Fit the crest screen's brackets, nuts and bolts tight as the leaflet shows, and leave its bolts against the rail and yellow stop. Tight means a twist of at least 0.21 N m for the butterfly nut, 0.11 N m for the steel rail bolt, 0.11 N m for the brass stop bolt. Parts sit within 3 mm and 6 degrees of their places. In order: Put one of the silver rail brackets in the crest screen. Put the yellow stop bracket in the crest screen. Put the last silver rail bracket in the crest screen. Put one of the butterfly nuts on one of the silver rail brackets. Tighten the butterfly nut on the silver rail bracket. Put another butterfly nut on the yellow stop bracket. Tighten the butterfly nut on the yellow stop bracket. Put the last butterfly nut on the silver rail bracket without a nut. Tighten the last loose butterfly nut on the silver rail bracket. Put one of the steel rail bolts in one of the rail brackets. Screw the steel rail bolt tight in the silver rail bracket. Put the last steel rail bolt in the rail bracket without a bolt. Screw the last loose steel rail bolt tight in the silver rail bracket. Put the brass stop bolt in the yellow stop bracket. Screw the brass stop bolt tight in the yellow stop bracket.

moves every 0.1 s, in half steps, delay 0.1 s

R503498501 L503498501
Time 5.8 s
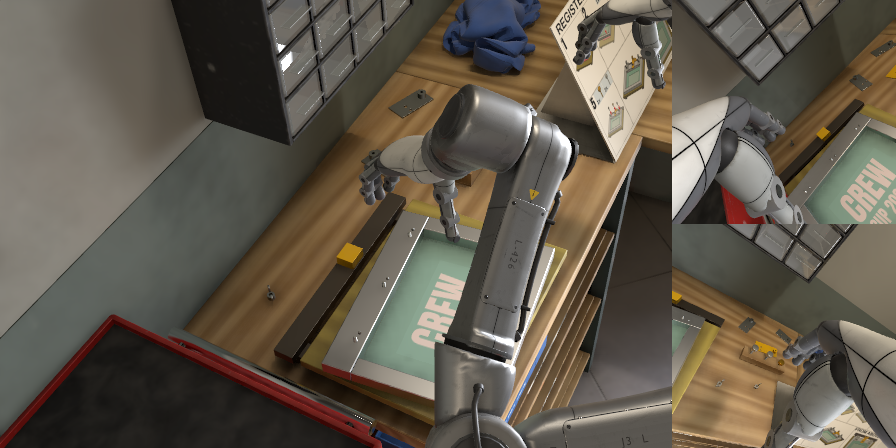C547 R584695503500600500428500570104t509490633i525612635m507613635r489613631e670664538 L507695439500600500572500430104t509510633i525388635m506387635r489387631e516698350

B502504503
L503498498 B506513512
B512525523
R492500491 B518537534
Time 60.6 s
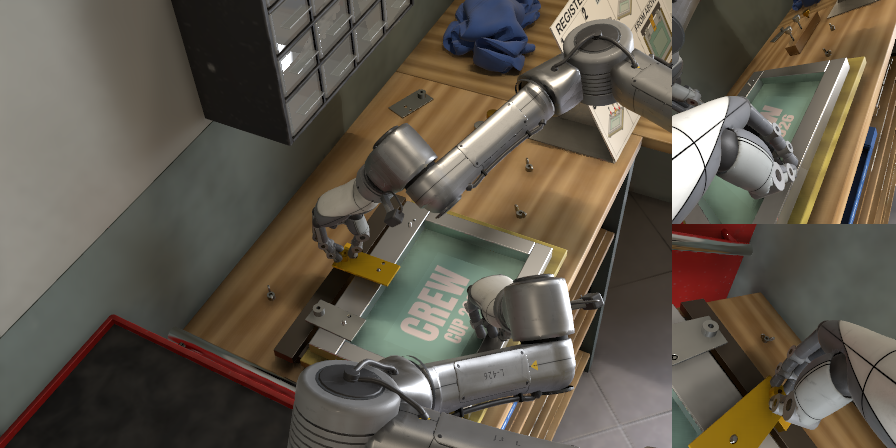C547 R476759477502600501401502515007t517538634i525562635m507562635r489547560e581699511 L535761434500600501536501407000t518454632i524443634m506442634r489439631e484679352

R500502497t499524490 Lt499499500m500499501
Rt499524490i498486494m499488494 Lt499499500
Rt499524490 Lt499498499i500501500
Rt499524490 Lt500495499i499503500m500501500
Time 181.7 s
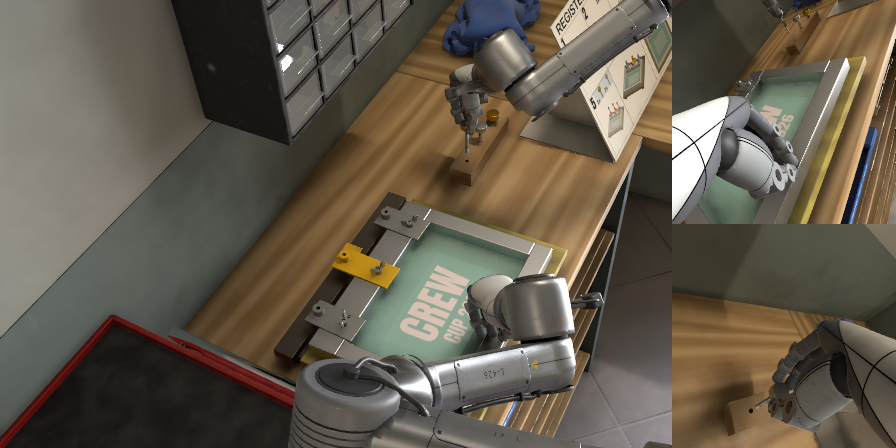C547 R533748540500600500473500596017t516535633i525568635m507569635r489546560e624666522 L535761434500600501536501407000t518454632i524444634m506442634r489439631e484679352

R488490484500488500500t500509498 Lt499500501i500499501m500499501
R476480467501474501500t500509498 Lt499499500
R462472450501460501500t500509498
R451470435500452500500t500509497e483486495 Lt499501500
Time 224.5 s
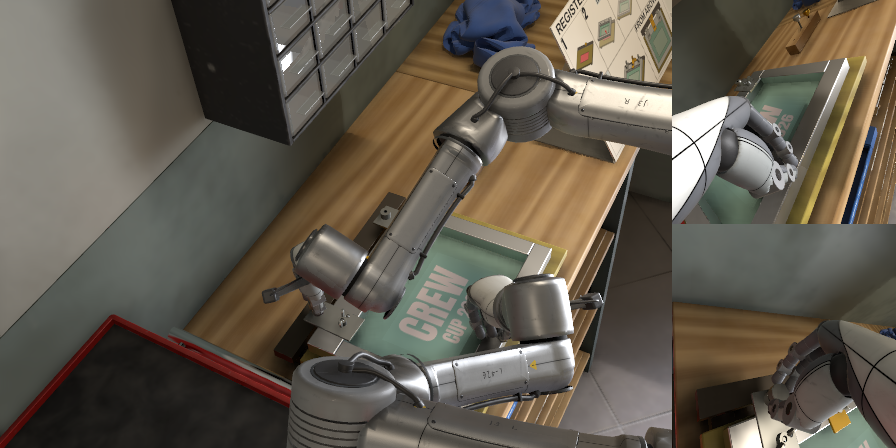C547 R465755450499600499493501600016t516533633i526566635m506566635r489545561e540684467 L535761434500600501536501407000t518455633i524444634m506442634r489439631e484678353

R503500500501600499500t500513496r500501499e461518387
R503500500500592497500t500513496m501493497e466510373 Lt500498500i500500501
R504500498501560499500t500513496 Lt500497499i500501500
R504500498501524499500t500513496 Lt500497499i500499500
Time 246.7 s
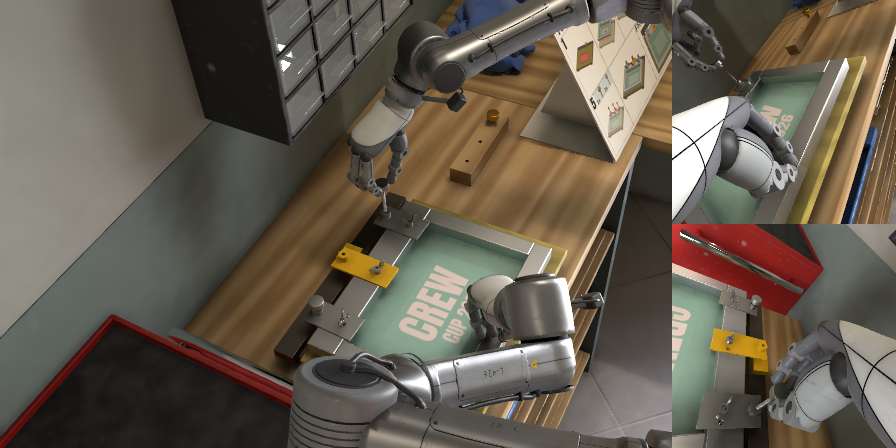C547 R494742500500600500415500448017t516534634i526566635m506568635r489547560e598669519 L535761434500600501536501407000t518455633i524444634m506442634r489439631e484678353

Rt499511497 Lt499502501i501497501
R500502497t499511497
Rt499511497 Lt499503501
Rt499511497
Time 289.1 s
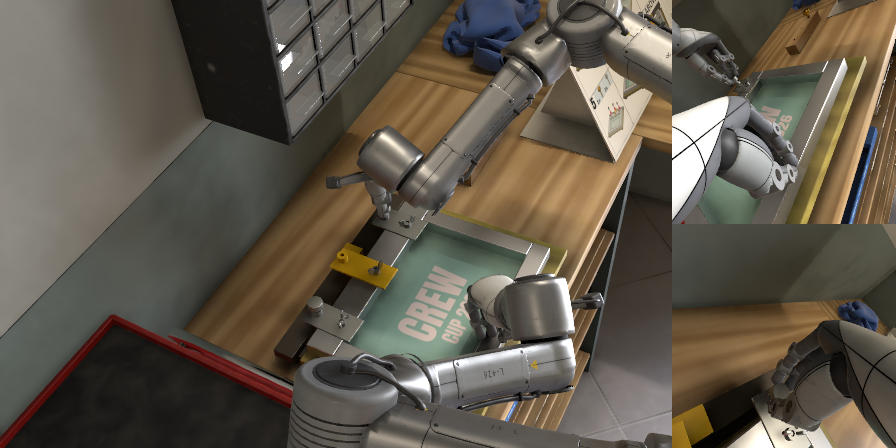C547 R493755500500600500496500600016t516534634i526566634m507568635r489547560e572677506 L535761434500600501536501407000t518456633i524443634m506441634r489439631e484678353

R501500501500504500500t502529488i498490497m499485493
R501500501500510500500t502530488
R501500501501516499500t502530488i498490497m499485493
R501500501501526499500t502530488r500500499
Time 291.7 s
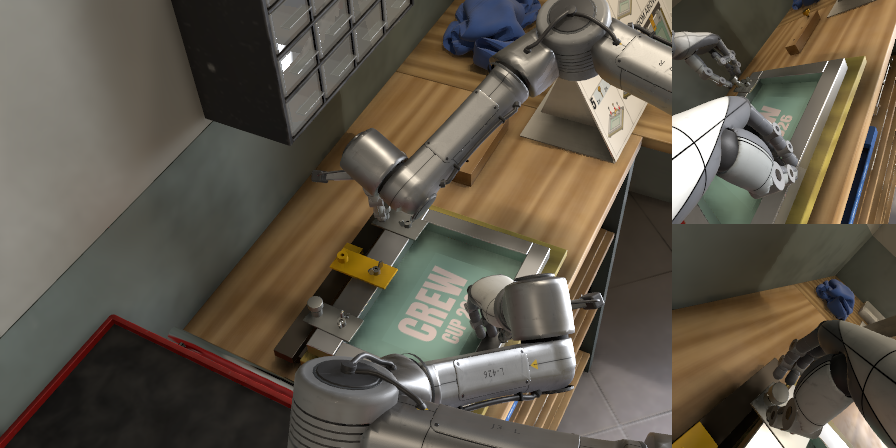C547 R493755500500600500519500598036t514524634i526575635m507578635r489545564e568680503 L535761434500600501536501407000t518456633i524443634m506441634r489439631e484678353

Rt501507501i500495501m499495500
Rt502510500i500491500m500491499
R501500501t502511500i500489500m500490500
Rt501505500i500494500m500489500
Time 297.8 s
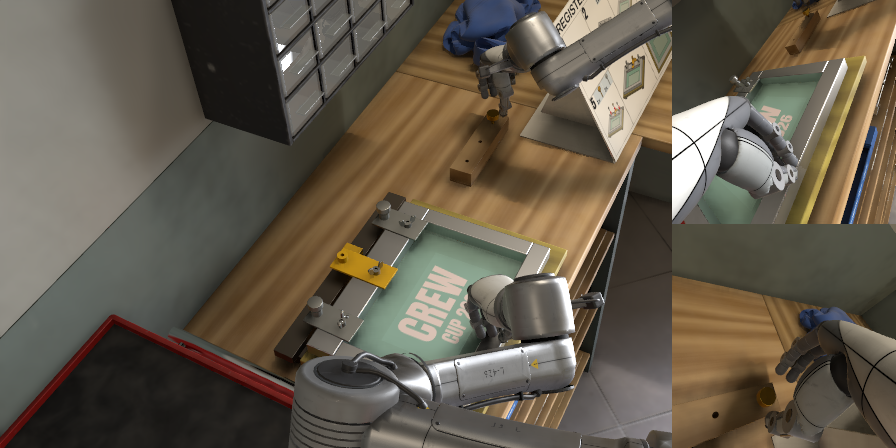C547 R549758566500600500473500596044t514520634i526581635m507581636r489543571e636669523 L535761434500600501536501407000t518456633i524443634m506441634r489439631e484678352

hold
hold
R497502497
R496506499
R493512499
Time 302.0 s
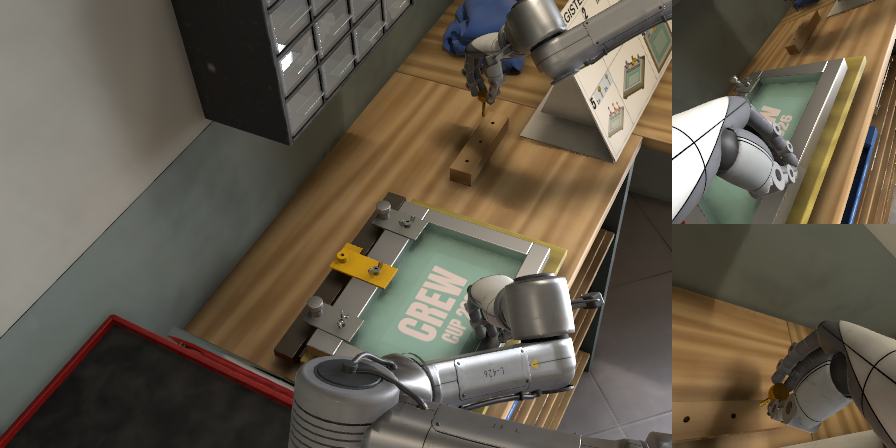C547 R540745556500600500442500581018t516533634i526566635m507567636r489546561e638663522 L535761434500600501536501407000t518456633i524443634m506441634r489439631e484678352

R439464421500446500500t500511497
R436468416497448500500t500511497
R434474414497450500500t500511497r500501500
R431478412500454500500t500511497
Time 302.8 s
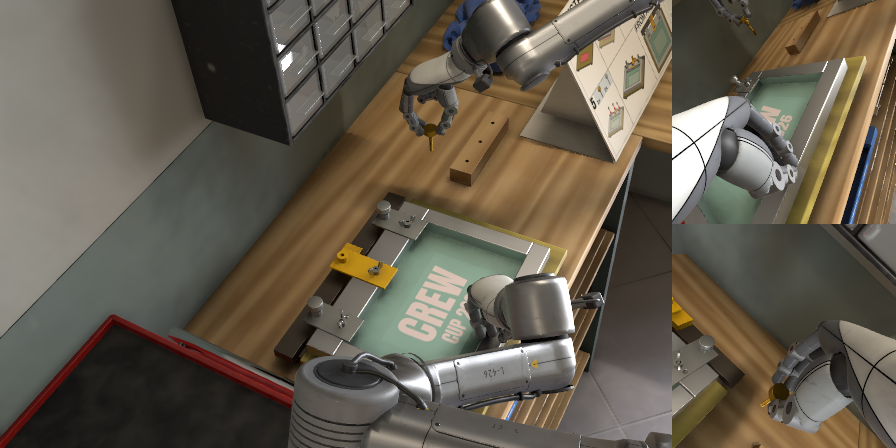C547 R512735520500600500403500524018t516533634i525566635m507567635r489547561e622660522 L535761434500600501536501407000t518456633i524443634m506441634r489439631e484678352

R431498412499466499500t499511497
R430500413499466501500t499509497m500495498
R430504413499466501500t499508498i500497499e418504483
R430508413500468500500t499508498e414502479
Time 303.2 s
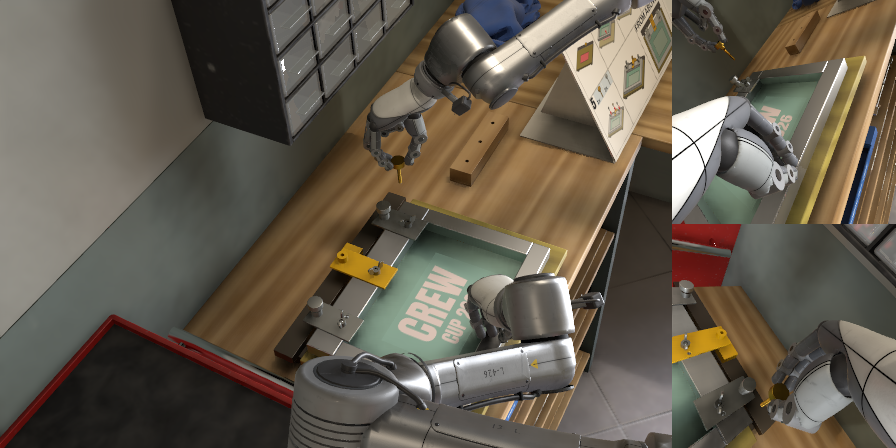C547 R499735503501600499400501501017t516533634i525566635m507567635r489547561e610661520 L535761434500600501536501407000t518456633i524443634m506441634r489439631e484678353

R429514415500468500500t499509498e412510475
R429520418499468501500t499511497i499497499m499494498e412516472
R433528424500470503500t499511497i499496499e416522468
R438530434500472503500t499511497
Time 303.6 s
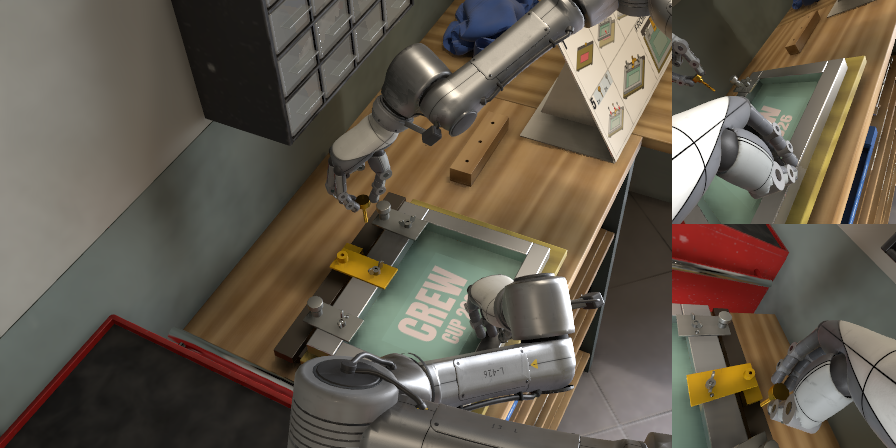C547 R483739485501600499403501477017t516533634i526566635m507567635r489547561e591662515 L535761434500600501536501407000t518456633i524443634m506441634r489439631e484678353

R453528450500478500500t499511497
R470520471500486500500t499511497
R486512485t499511497
R497504495500498503500t499509498i499497499
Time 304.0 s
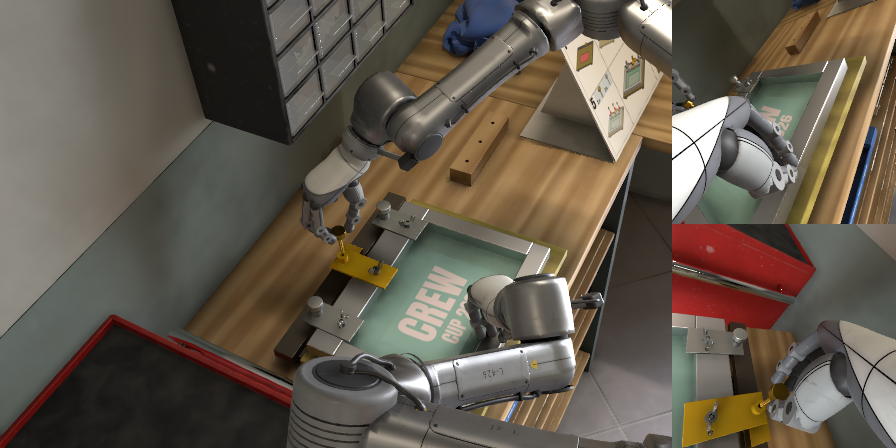C547 R474745476501600500407501463017t516533634i526566635m506567636r489547561e578667509 L535761434500600501536501407000t518456633i524443634m506441634r489439631e484678353

Rt499507498i499498499m500495498
R501498501t499507498
Rt499507498
Rt498508498
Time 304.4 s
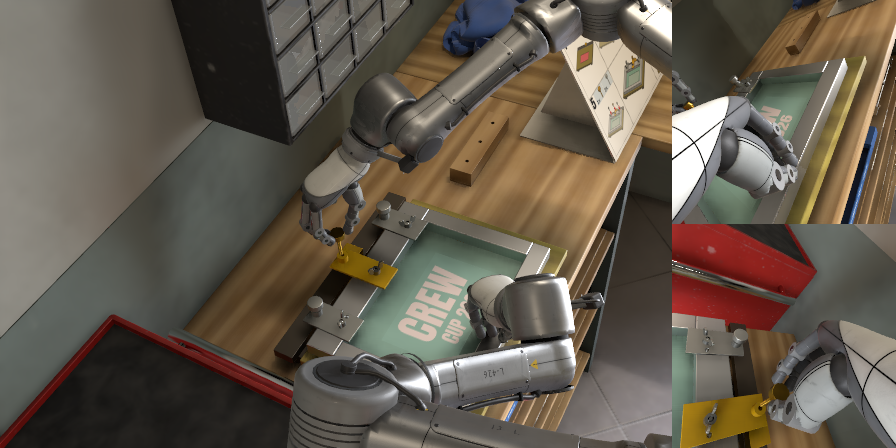C547 R474745476500600500407500463018t516533634i525566635m507567636r489547561e578668509 L535761434500600501536501407000t518456633i524443634m506441634r489439631e484678353

R500500500t498508498
R500502500t498508498
R501502501t498508498r500499500
R501504501t498508498
Rt498508498
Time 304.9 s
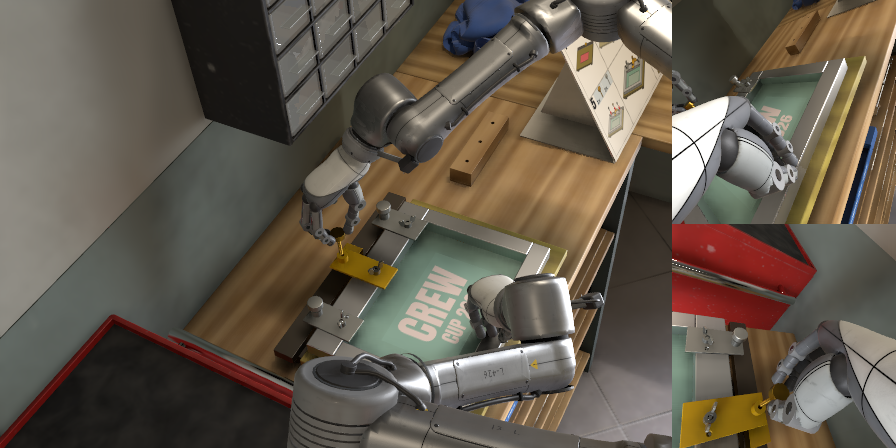C547 R474745477500600500407500463018t516533634i525566635m507567636r489546561e579668509 L535761434500600501536501407000t518456633i524443634m506441634r489439631e484678353

Rt498508498
R501500499t498508498
Rt498508498
Rt498508498
Rt498508498
Rt498508498
Rt498508498
Rt497508498
R501500499t497508498
R501502499t497508498
R500504500t497508498i500498500
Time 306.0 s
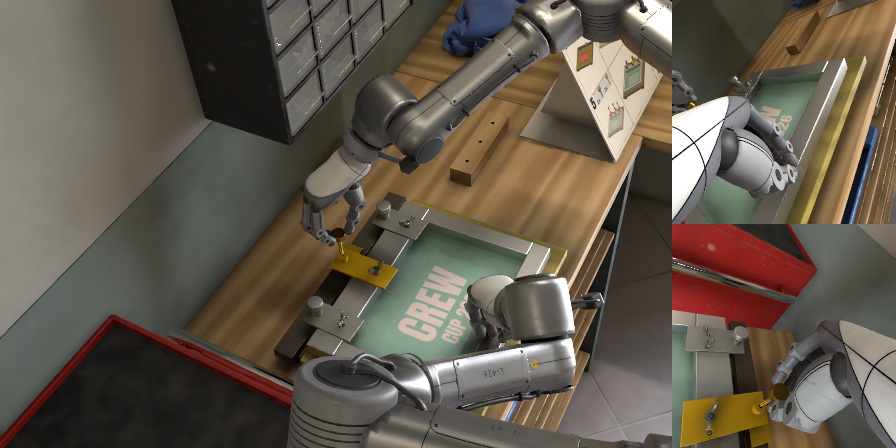C547 R475746477500600500407500463018t516533634i525566635m507567636r489546561e579668509 L535761434500600501536501407000t518456633i524443634m506441634r489439631e484678353

R500504500t497508498
R501504499t497508498
Rt497507498
Rt497507498
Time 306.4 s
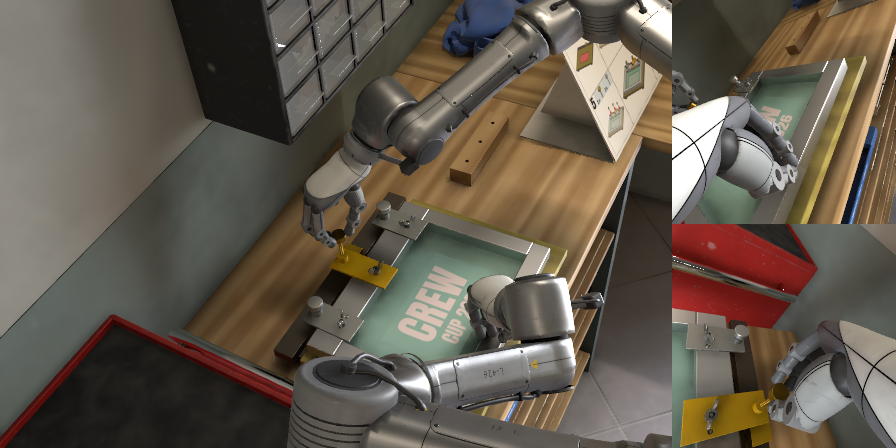C547 R475747477500600500407500463018t516533634i525566635m507567636r489546561e579669510 L535761434500600501536501407000t518456633i524443634m506441634r489439631e484678353

Rt497508498
Rt497508498
Rt497508498
R499502499t497508498
R500508500t497507498
R500516500t497507498
R501524499t497507498
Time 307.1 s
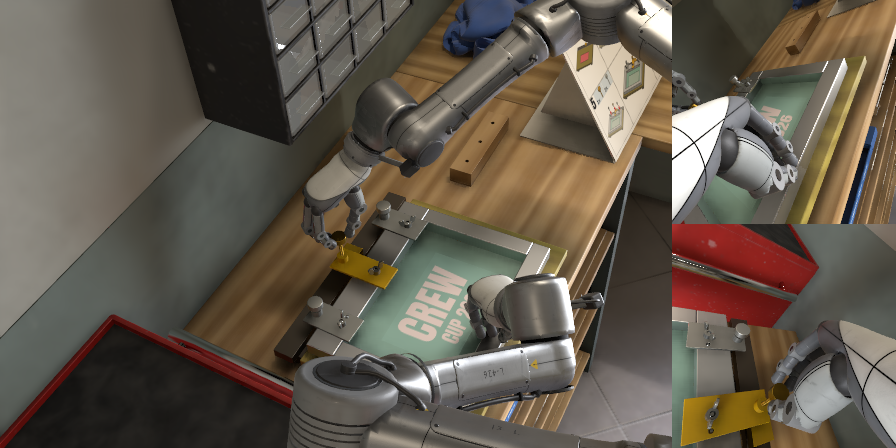C547 R475749477500600500407500463018t516533634i525566635m507567636r489546561e578670509 L535761434500600501536501407000t518456633i524443634m506441634r489439631e484678353

R501530499501500499500t497508498
R500526500t497508498
R500518500t497508498
R501510499t497507498
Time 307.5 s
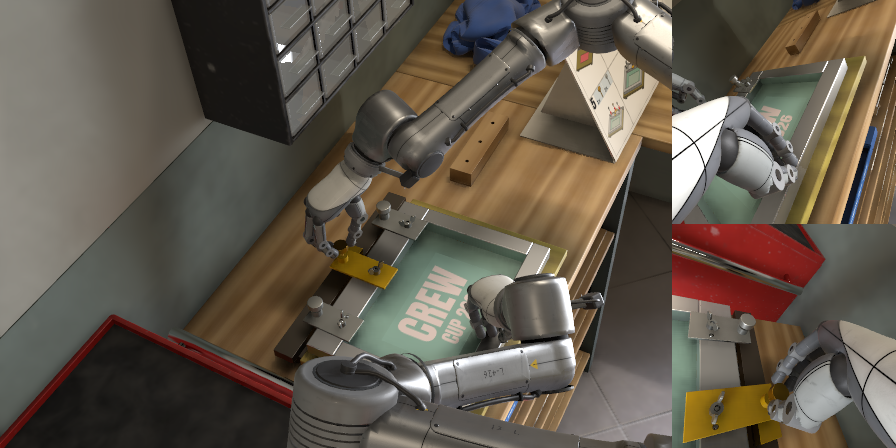C547 R475754477501600500407501463018t516533634i525566635m507567636r489546561e577673509 L535761434500600501536501407000t518456633i524443634m506441634r489439631e484678353

R501506499500502500500t497507498i500497499
R500504500500512500500t497509498m500496499e497498497
R500504500500526500500t497509497
R501504499501550499500t497511497i499497499r500501500e510542509
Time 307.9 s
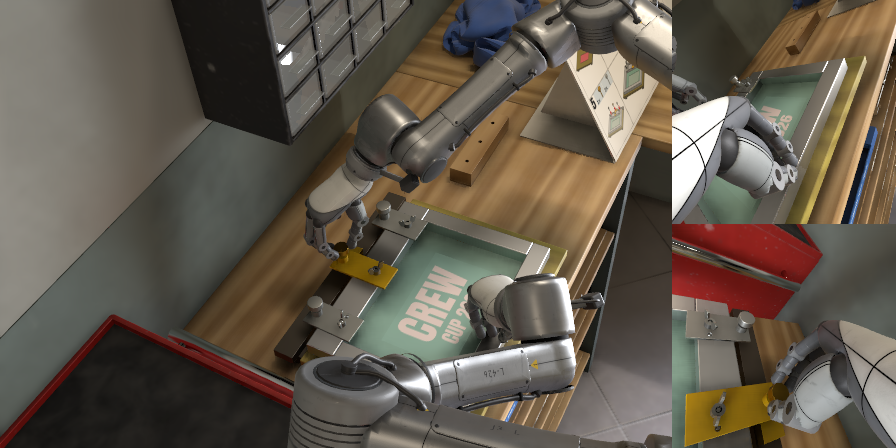C547 R475755477501600500404501472017t516532634i526566635m507566635r489546561e577673509 L535761434500600501536501407000t518456633i524443634m506441634r489439631e484678353

R501504499500576500500t497512496m500495498
R500504500501592501500t497511497
R500504500501598501500t497511497i499496499
R499502499501600501500t497511497
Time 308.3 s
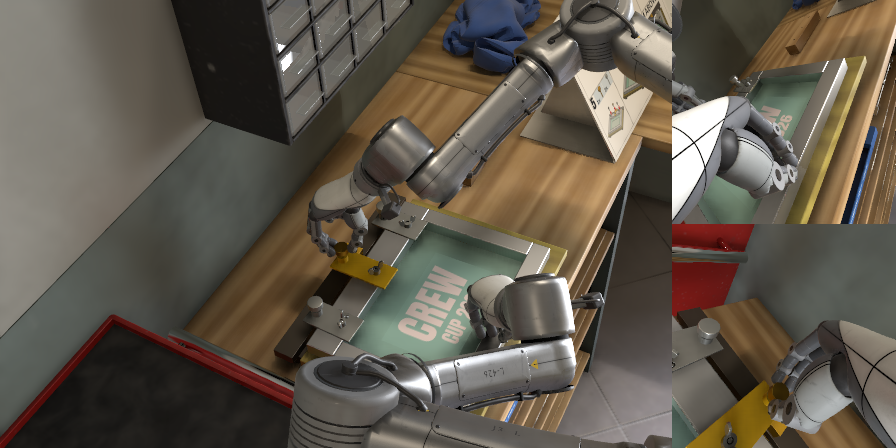C547 R475755477501600499406501534017t516533634i526566635m507566635r489547561e576684509 L535761434500600501536501407000t518456633i524443634m506441634r489439631e484678352

R499502499503600500500t497511497e438520455
R499502499501600499500t497511497
R499502499501600499500t497511497e427514438
R500502500503600497500t497511497e425506428
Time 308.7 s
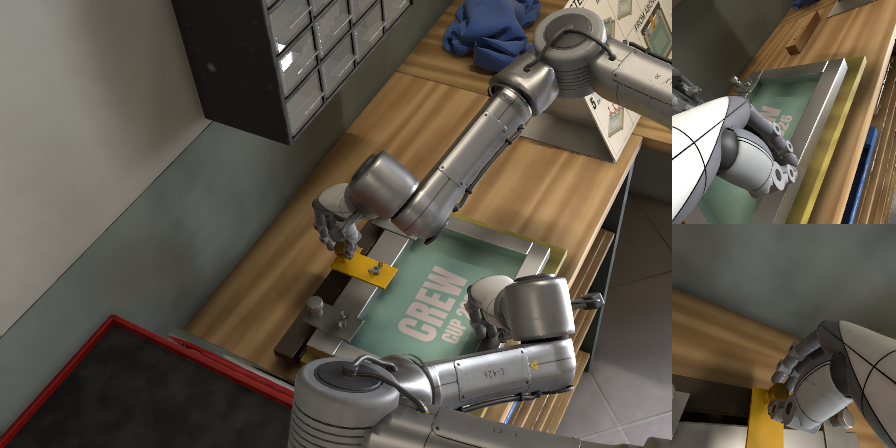C547 R475755477500600498445501584017t516533634i526566635m507566635r489547561e567687502 L535761434500600501536501407000t518456633i524443634m506441634r489439631e484678352

R501502499504600498500t497511497
R500502497504600498500t497512497m500496499e433516422
R501504499503600497500t497512497e431492415
R501504499501598496500t497512497e432464405
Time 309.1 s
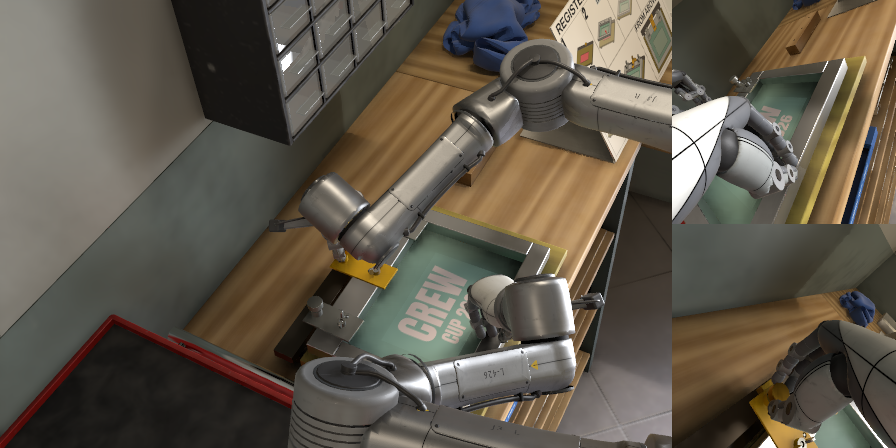C547 R475755477500600499525501597017t516533634i526566635m507566635r489547561e550688484 L535761434500600501536501407000t518455633i524443634m506441634r489439631e484678352

R501502499501598499500t497511497
R501502499503594500500t497511497
R500502500501586499500t496511497m500495498e445486381
R500502500501568499500t496511497
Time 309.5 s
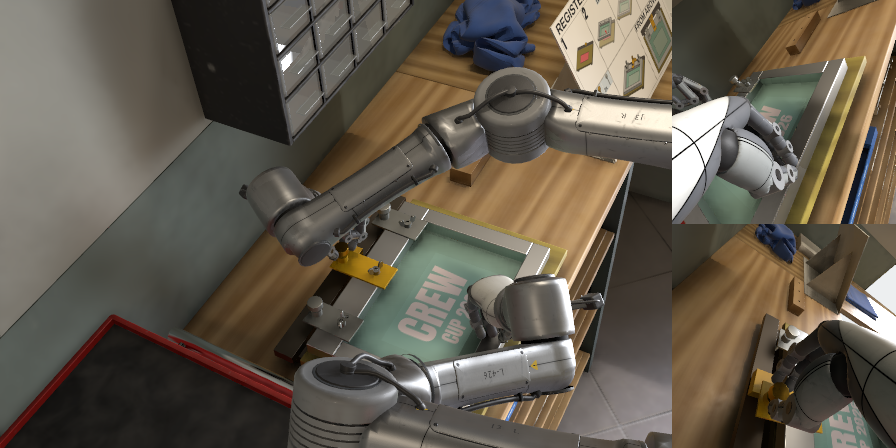C547 R475756477501600499576500565017t516533634i526566635m507566635r489547561e542687470 L535761434500600501536501407000t518456633i524443634m506441634r489439631e484678353

R497490500503536503500t497511497m500497499
R504496501500510500500t496509497i499493498m500492497
R504496501t496509497
Rt496509497
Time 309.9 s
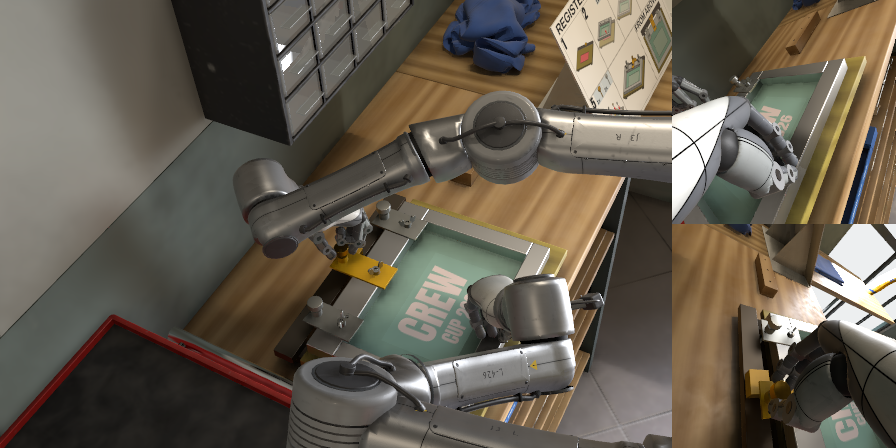C547 R475755477500600500589500545018t516534634i526567636m507568636r489547561e537685457 L535761434500600501536501407000t518456633i524443634m506441634r489439631e484678353

Rt496510497m500493497
Rt498506498i499496499m500496498
R503496500500494500500t500501500i500499500m500499500
R500496500500476500500t500499500i500501500m500501500e504474514
R501496501500442500500
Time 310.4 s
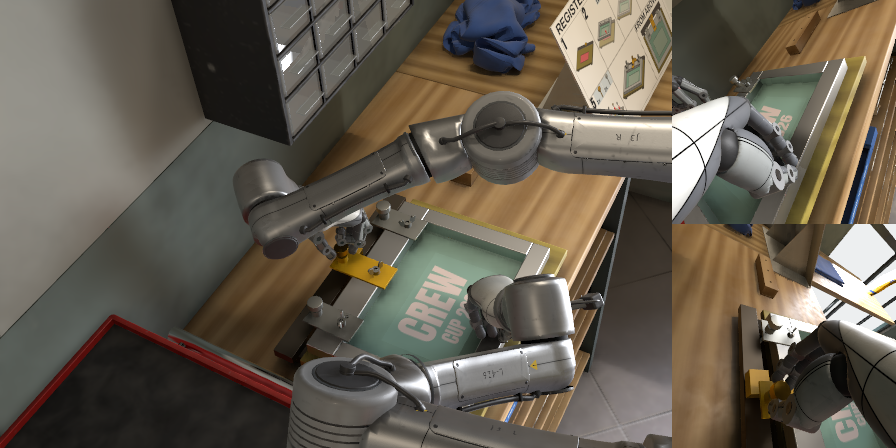C547 R474755477501600500587500549019t516533634i526568636m507568637r489547561e537682459 L535761434500600501536501407000t518456633i524443634m506441634r489439631e484678353

R504496501500416500500t500499500i500501500e526428561
R504498501499404499500t500498500i500501500m500500499
R503498500499402499500t499497500i500503500m500503500
R501498499497402500500t499497500m500503500
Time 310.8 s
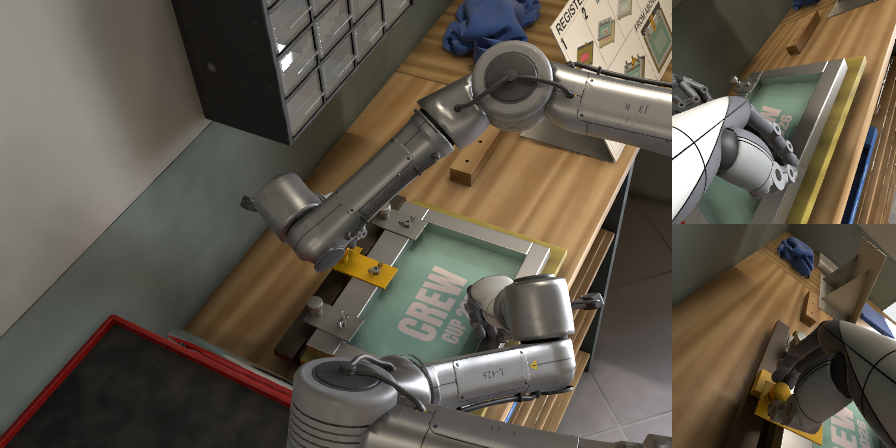C547 R475755477501600501543499590022t515531634i526569636m507570636r489547561e544668473 L535761434500600501536501407000t518456633i524443634m506441634r489439631e484678353

R501498499499402501500
R503500500497400503500t500499500i500502500m500502499r500498504
R501500501496400502500t500501500m500501499r500497507
R501498501497402500500t500501500m500500499r500497507e559488569
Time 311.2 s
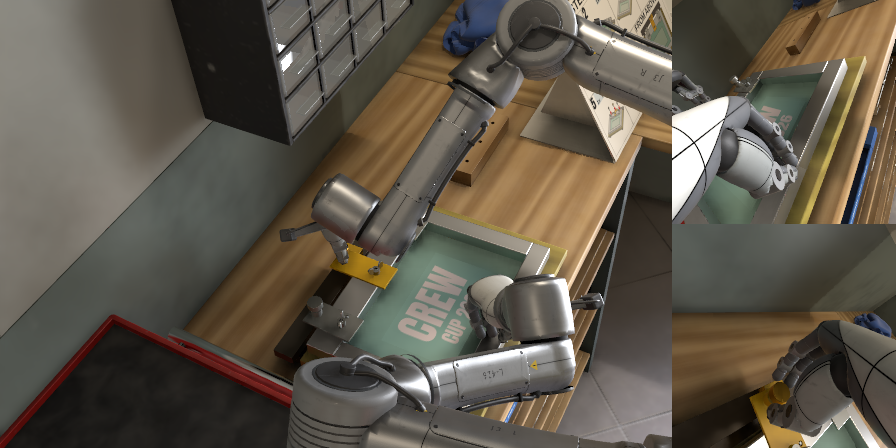C547 R475755477501600501470500595028t515529634i526572636m507573636r489546563e555662488 L535761434500600501536501407000t518456633i524443634m506441634r489439631e484678353

R500498500499402501500i499500500r500499506
R500498500497400503500r500500504e561498560
R501500501496400502500r500500503
R500498503496402502500e546496536
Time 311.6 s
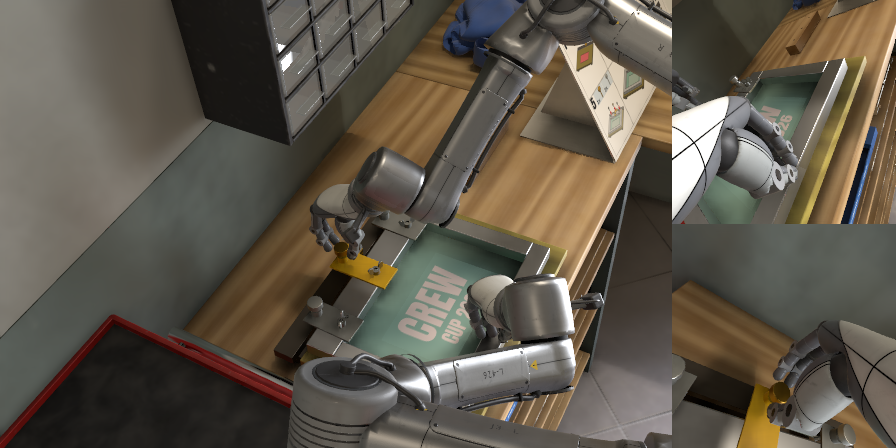C547 R475755477502600501413501550027t515529634i525572636m507573635r489544570e568660500 L535761434500600501536501407000t518456633i524443634m506441634r489439631e484678353

R499498501496404502500
R497498500496406502500e489452474
R494498500497412503500
R492490503499426504500e442450427
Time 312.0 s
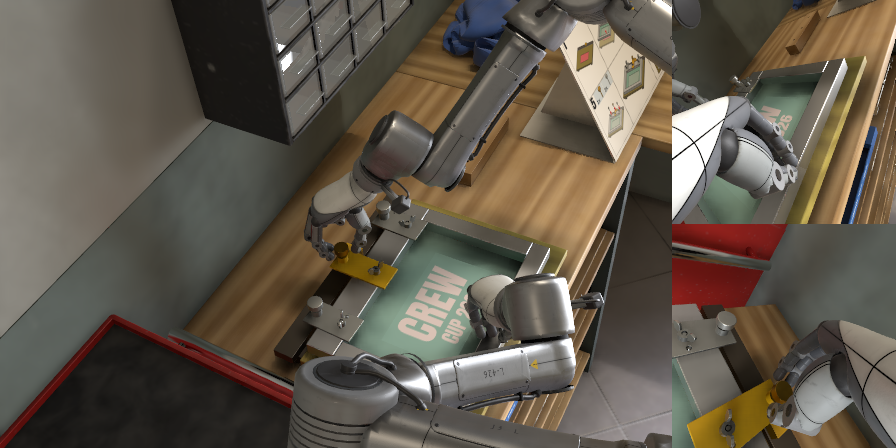C547 R475756476501600500402501481027t515529634i525572636m507573635r489544571e566650495 L535761434500600501536501407000t518456633i524443634m506441634r489439631e484678352

R492488503497436503500e464498465
R503500503499440499500e477532493
R504504504500460497500e484532499
hold
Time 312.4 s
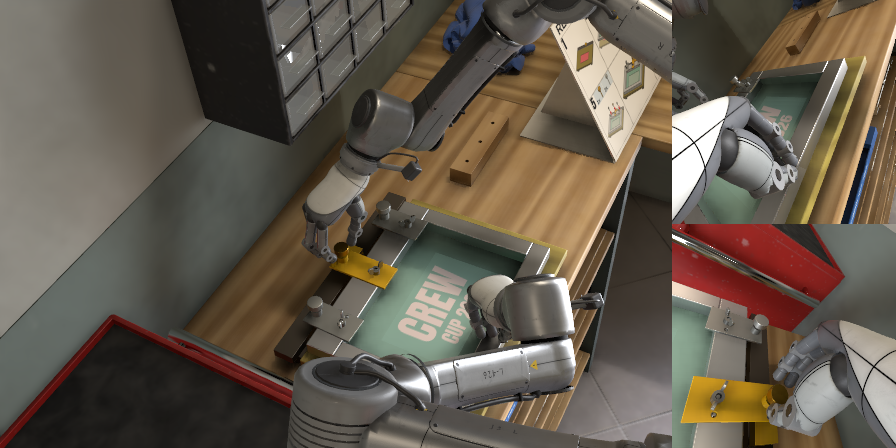C547 R475755477500600501421500438027t515529634i525572636m507573635r489544571e562651491 L535761434500600501536501407000t518456633i524443634m506441634r489439631e484678353

hold
hold
R499498499500504500500i500498500m500499500
R499500499500508500500t501504500i500495500m500496500
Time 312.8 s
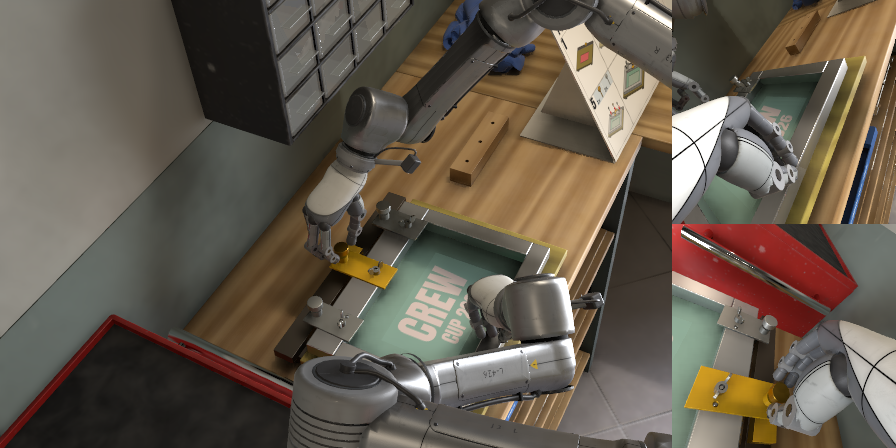C547 R475755477501600500423501437027t515529634i525572636m507573635r489544571e561651491 L535761434500600501536501407000t518456633i524443634m506441634r489439631e484678353

R499500499500516500500i500494500m500495500e505506507
R500500500500528500500t501504500m500495500
R500498500500560500500t500501500i500499500m499500500
R499498499500590500500t500507498i500497499m499499499r500500498
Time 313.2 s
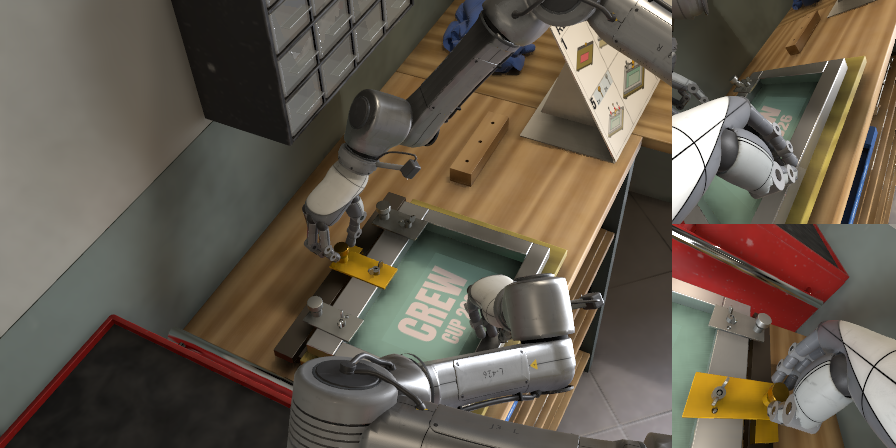C547 R475755477501600500413501451020t515531634i525567636m507568635r489544571e564650493 L535761434500600501536501407000t518456633i524443634m506441634r489439631e484678353

R499498499501606501500t501513496i499494498m499496498r500500497
R500500497501608501500t501515495i499493497m500495497r500500497e510536525
R500500497503608500500t501516495i499493497m500494498r500500497e489544509
R500498497503610500500t501516496i499493498m500496499r500500497
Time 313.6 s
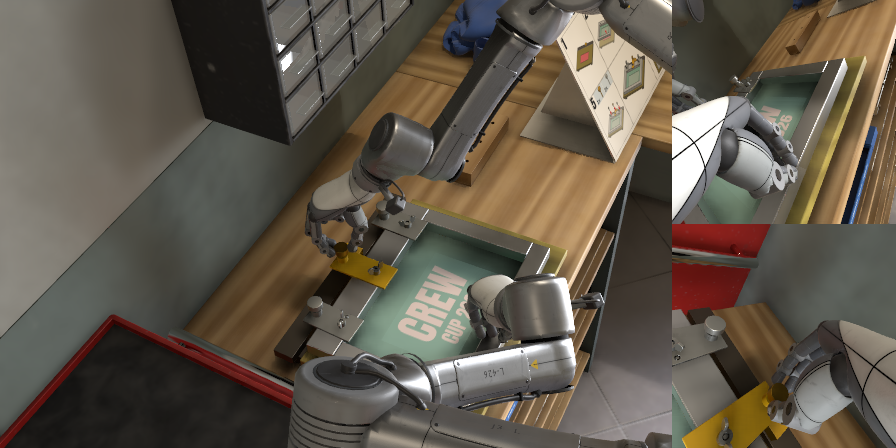C547 R475755477501600499404501526017t516533634i525566635m506566634r489544568e567654497 L535761434500600501536501407000t518456633i524443634m506441634r489439631e484678353

R498498496503610500500t501515496r500500497e439510443
R497498497503608500500t501515496r500500497
R497498497504610498500t501515496r500501497e427514419
R499498499503610497500t501515496r500501497
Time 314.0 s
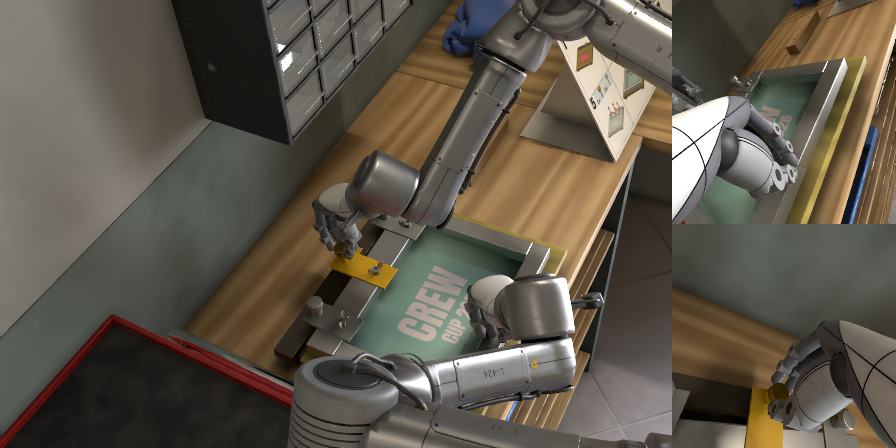C547 R475755477500600499453501588017t516532634i526566635m506565634r489544564e554656485 L535761434500600501536501407000t518456633i524443634m506441634r489439631e484678353

R497498497503610497500t501516496r500501497e434538417
R499500499504610498500t501516496r500501498
R499500499504608498500t501516496e444560418
R499500499501606499500t501515495r500502499e450568415
